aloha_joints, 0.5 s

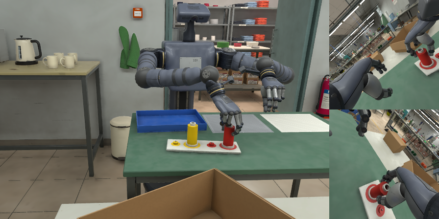R joints 81 11 -74 66 60 -65 29, 683 29 81, 0 3 -100, 89 45 2, 39, tips 15 18 125, 24 71 125, 6 73 125, -10 43 56, -22 42 51. L joints 71 51 -61 107 44 -64 45, 640 199 147, 34 -6 -94, -92 18 -34, 52, tips 15 -13 124, 24 -80 126, 6 -80 125, -10 -41 65, -22 -39 59. Torso joints 572. Base. Camera 1583 -347 465, -94 13 -31, 13 99 1
[1.236, 0.884, -1.066, 1.874, 0.767, -1.109, 0.783, 0.54, 0.015, -0.013, 0.124, 0.024, -0.080, 0.126, 0.006, -0.080, 0.125, -0.010, -0.041, 0.065, -0.022, -0.039, 0.059, 1.414, 0.193, -1.284, 1.156, 1.043, -1.135, 0.498, 0.41, 0.015, 0.018, 0.125, 0.024, 0.071, 0.125, 0.006, 0.073, 0.125, -0.010, 0.043, 0.056, -0.022, 0.042, 0.051, 0.572, 0.000, 0.000, 0.000]

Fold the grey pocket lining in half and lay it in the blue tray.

[1.237, 0.884, -1.066, 1.875, 0.766, -1.111, 0.784, 0.54, 0.015, -0.013, 0.124, 0.024, -0.080, 0.125, 0.006, -0.080, 0.125, -0.010, -0.041, 0.065, -0.021, -0.039, 0.059, 1.477, 0.224, -1.250, 1.264, 1.019, -1.217, 0.591, 0.40, 0.015, 0.021, 0.125, 0.024, 0.074, 0.125, 0.006, 0.075, 0.125, -0.010, 0.041, 0.066, -0.021, 0.039, 0.059, 0.572, 0.000, 0.000, 0.000]
